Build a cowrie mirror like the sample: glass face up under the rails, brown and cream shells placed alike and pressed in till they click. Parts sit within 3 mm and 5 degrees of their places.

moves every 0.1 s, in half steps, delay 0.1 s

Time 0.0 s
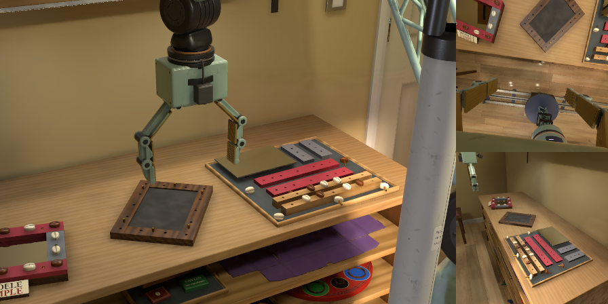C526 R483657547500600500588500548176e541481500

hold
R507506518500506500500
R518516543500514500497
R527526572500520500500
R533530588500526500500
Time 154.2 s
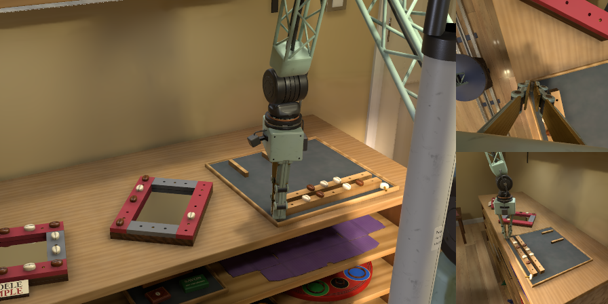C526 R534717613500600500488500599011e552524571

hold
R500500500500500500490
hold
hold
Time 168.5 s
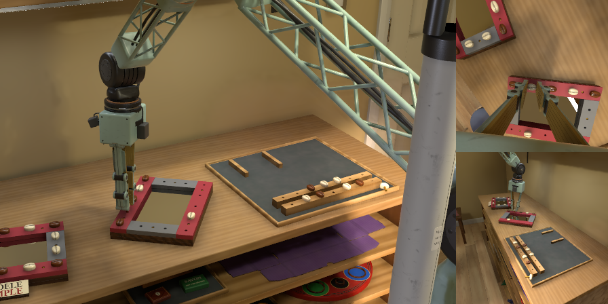C526 R436711612497599490520511597025e500549557

R502514499
R500510500
R500502500
hold
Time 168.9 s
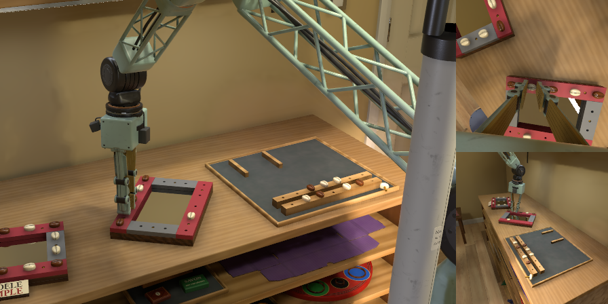C526 R436713612497599490520511597024e499550557

hold
hold
R500502500500500500510
R500502500500500500508
hold
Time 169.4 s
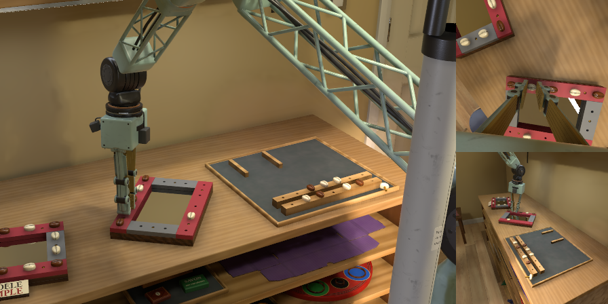C526 R436713612497599490520511597026e499550557

hold
hold
hold
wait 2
R502486499512500498500
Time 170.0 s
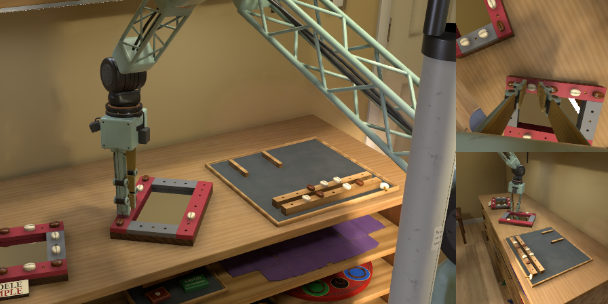C526 R436713612498599490520510597032e499550557

R503474497522500495467
R500472494517500496500
hold
hold
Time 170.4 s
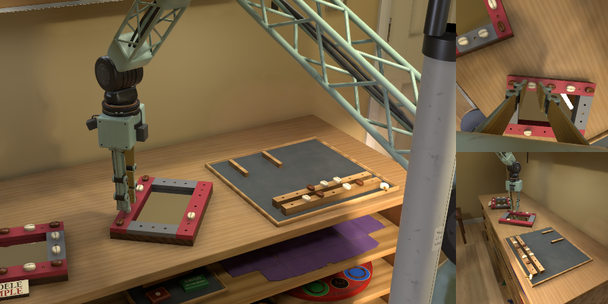C526 R436709612499600500520500598017e499544551

hold
hold
R500502500
R502514499
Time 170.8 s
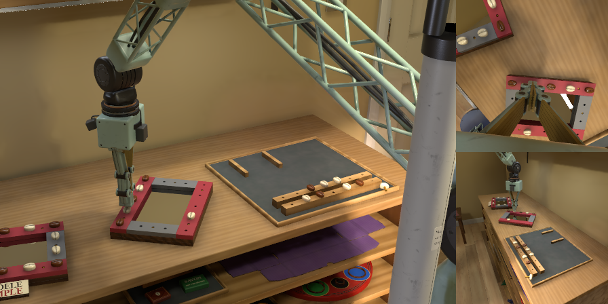C526 R437709611500600500520500598000e498544551

R500528500
R500536500
R500538500
R500542500
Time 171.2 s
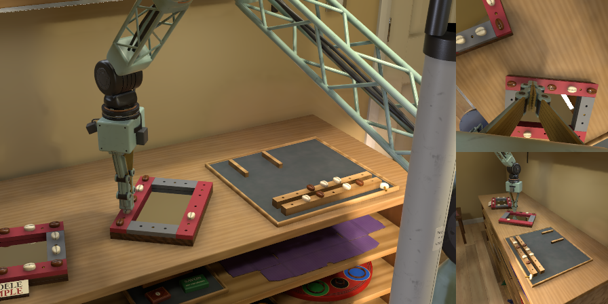C526 R437712611499600500520500598000e498546552

hold
hold
R500518500
R504496502
